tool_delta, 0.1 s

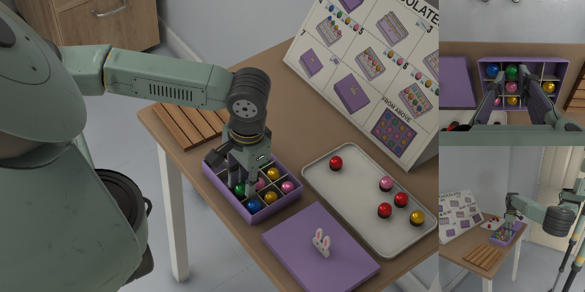R 47 1001 749, 0 100 0, -58 0 82, 25. Base. Camera 1054, 0 76 64, 100 0 0

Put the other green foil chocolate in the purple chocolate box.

R500500503500500500498 B500500500
